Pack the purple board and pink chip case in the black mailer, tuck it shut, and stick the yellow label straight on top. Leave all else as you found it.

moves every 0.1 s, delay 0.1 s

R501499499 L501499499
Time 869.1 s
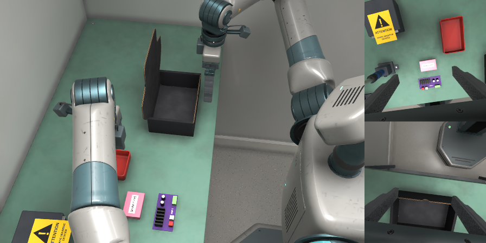C552 R521728462500600500485500401128e579677522 L457710372500600500514500599128e477656290

R497499490500504500500
R490498476501509501496
R481498457502517501500
R473497439502523502489e442445467
R468497427502528502500e432437455
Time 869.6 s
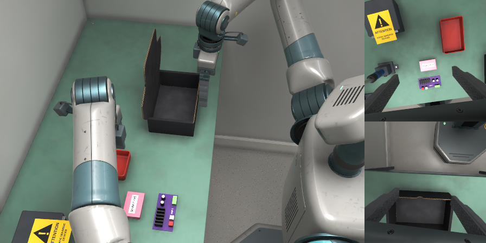C552 R517728454500600501474501403114e573671519 L458710372500600499514501599128e477656291

R466498422502530502486e428435444
R466498420502532502500e427440435
R465498419502532503471e430445428
R468498425502530503500e438455428
R472498433501526503500e450465434
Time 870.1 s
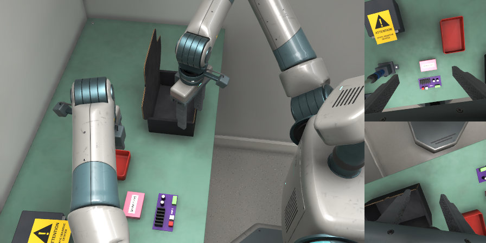C552 R502727422498600507435504424070e541643492 L457710372500600499514500599128e477656291

R480499451500519502500e465478451
R489499471
hold
hold
hold
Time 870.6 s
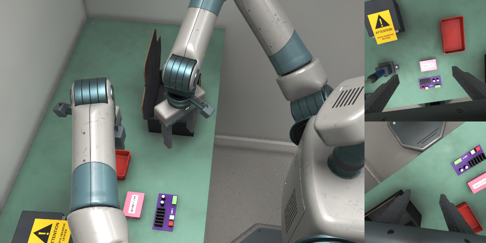C552 R497727410498600507423503436070e533637479 L457710372500600500514500599128e477656291

hold
hold
hold
R501499499
R501498499
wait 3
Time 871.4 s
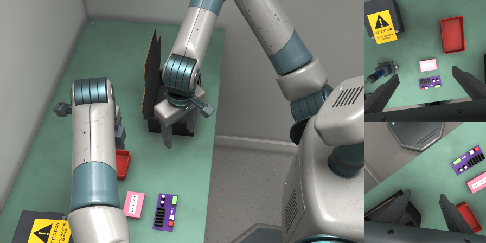C552 R497727410498600507423503436070e533637479 L457710372500600500514500599128e477656291

hold
B498497499
B492490498
R502499500 B485481496
B477471494
B471463492
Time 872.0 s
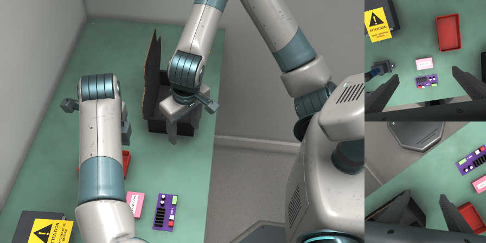C552 R502727414498600507423503437070e537637483 L462710377501600500515500599128e480656295

B465456491
B462452490
B460450490
B460450490
B461451490
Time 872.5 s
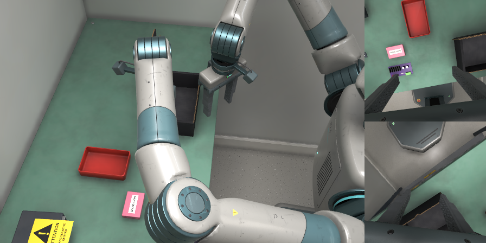C552 R528726440498600507421503439070e564637506 L487710404500600500519500598128e500656319

B464455490
B468460491
B474466493
B480474495
B487484496
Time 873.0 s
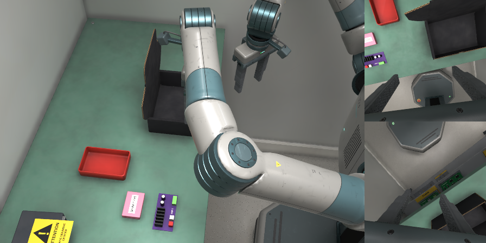C552 R551726462498600507419502442070e590637527 L509710427500600499522501598128e520656343

hold
hold
hold
hold
hold
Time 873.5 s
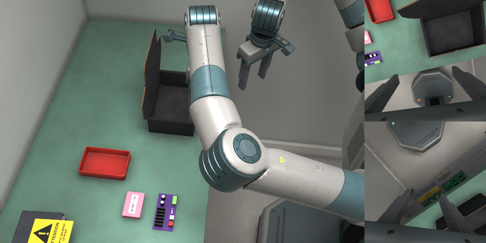C552 R553727463499600507418503442070e595637530 L511710429501600500522500598128e524657347

hold
hold
hold
hold
L507500502508496494500
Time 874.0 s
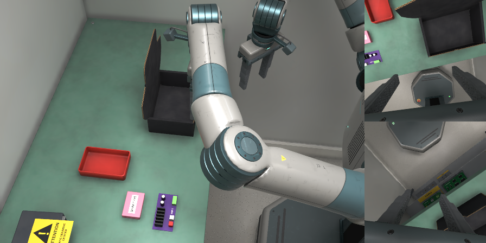C552 R554727464498600507418503442070e595637530 L511710430500600500522500597128e524656347

L514499506516491486500
L521495513526484477500
L523487520533479470494
L522474527537475466500e489548450
L517460532538472463495e492548453
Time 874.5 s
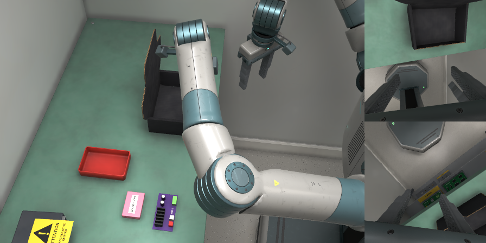C552 R554727464498600507418503442070e595637530 L518708435525591534498466594122e520669333

L509446534537471461500e495546458
L500435532536470460496e497543463
L487427528534469459500e499539468
L476422523533468458497e501536470
L463421516531468457500e502532474
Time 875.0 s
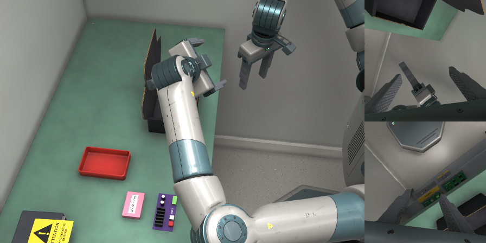C552 R554727464498600507418503442070e595637530 L518684448537545581440445558111e519683318

L452422508530468456496e503528476
L440427500528468455500e505522476
L431434492527468454497e506513478
L423444484525468453500
L417456476523468452497
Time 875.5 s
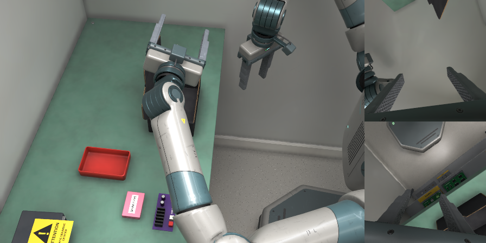C552 R554726464498600507418503442070e595637530 L498659449513500599403478512104e521690311

L414469469522469452500
L412482463520469452497
L413499458519469451500
L416513453517468450500
L421530448515468449500
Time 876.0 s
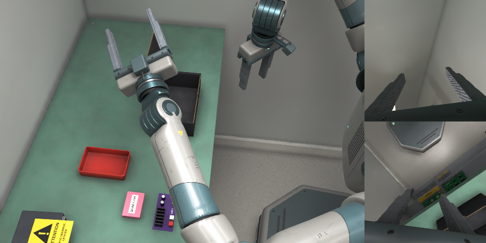C552 R554727464498600507418503442070e595636530 L461651436460482590418550473098e527678301

L429544445513468449495
L440559442511468448500
L452570442509469448497
L468576443506470449500
L482578446503472452500
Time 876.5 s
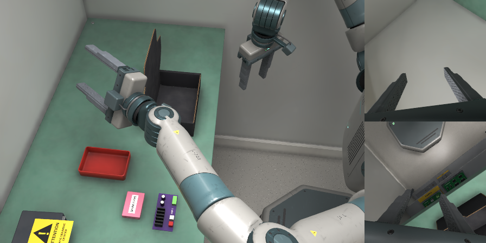C552 R554726464498600507418503442070e595636530 L438674415425512565483591463090e537655301

L496571452501475457500
L505560459500479464500e525443538
L512551464499482469500e519458532
L515546469498484472497e511476522
L522549469497484470495e501496506
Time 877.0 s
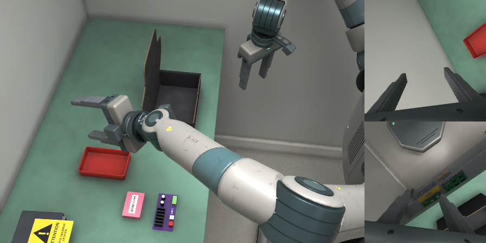C552 R554727464498600507418503442070e595637530 L439698399425550544538587467087e545637311

L535557466496483465500e491517489
L552564461494482459500e483536475
L570566456491481453500e478549470
L585561452488481450495e477551473
L595551450485483450500
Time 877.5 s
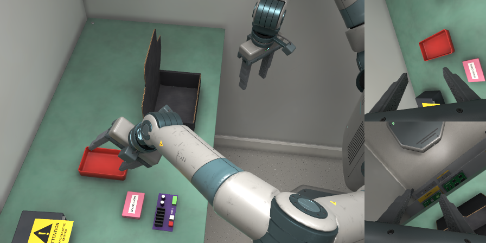C552 R554726464498600507418503442070e595637530 L457722384453586521583551477080e541648303

L597544452484485453500
L582550461486489462500
L560559472489492472496e483533498
L535562484493495483500e481536500
L517556492
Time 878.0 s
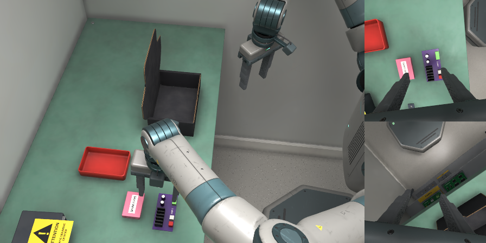C552 R554726464498600507418503442070e595637530 L485741370495600503599505486076e537656300

L507537497
L504519499
hold
hold
hold
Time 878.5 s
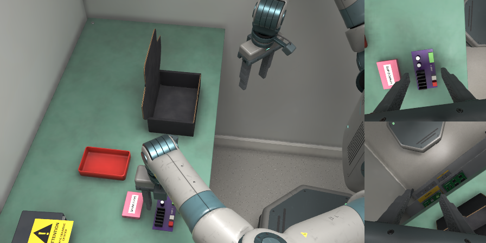C552 R554726464498600507418503442070e595637530 L488753369500600500599500487076e533664300

hold
hold
hold
L502498501
hold
hold
L501498500
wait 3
L501507501
L500515501
